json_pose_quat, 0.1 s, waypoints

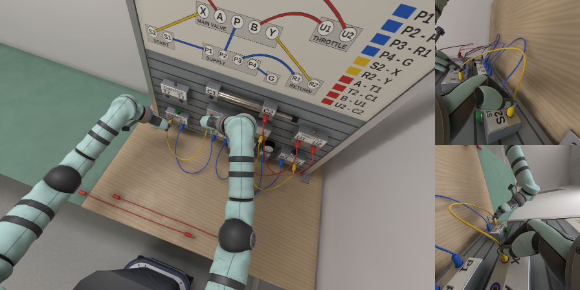R 722 -27 197, 52 13 -84, -9 99 10, 0, tips 15 34 106, 15 41 105, 5 38 53. L 721 150 90, 56 0 -83, 7 100 5, 0, tips 15 -37 105, 14 -44 106, 6 -38 53. Base. Camera 302 -142 809, 50 8 -86, 33 -94 11
{"right": {"position": [0.722, -0.027, 0.197], "rotation": [0.274, -0.028, 0.959, 0.061], "gripper": 0.000, "thumb": [0.015, 0.034, 0.106], "index": [0.015, 0.041, 0.105], "middle": [0.005, 0.038, 0.053]}, "left": {"position": [0.721, 0.150, 0.090], "rotation": [0.292, 0.043, 0.955, 0.014], "gripper": 0.000, "thumb": [0.015, -0.037, 0.105], "index": [0.014, -0.044, 0.106], "middle": [0.006, -0.038, 0.053]}, "base": [0.000, 0.000, 0.000]}

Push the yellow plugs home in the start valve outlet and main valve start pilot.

{"right": {"position": [0.723, -0.029, 0.192], "rotation": [0.276, -0.024, 0.959, 0.060], "gripper": 0.003, "thumb": [0.013, 0.023, 0.105], "index": [0.013, 0.055, 0.105], "middle": [0.005, 0.036, 0.060]}, "left": {"position": [0.722, 0.149, 0.086], "rotation": [0.294, 0.040, 0.955, 0.013], "gripper": 0.003, "thumb": [0.013, -0.023, 0.104], "index": [0.013, -0.056, 0.105], "middle": [0.006, -0.036, 0.061]}}
